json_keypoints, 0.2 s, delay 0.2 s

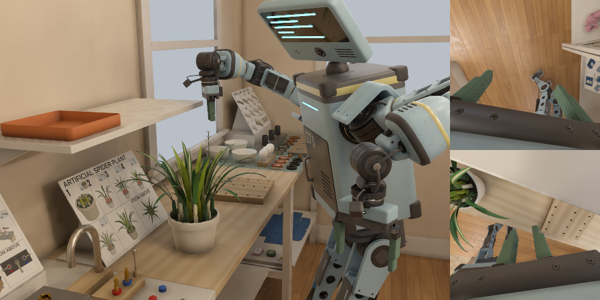R 400 -316 391, -3 2 -100, 11 -99 -2, 26. L 137 524 227, -1 2 -100, 63 -78 -2, 110. Base. Camera 517 1375 686, -9 -97 -24, -99 10 -2
{"right": {"points": [403.7, -318.7, 511.1, 397.6, -293.3, 391.7, 402.6, -339.3, 390.6]}, "left": {"points": [137.7, 521.3, 346.8, 177.9, 473.1, 225.6, 96.0, 574.1, 228.1]}, "base": [0.0, 0.0, 0.000]}

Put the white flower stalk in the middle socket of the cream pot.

{"right": {"points": [380.8, -436.6, 505.8, 389.9, -407.1, 386.3, 365.0, -458.8, 385.5]}, "left": {"points": [137.9, 521.2, 346.9, 178.1, 473.1, 225.7, 96.2, 574.1, 228.2]}, "base": [0.0, -0.1, 0.000]}
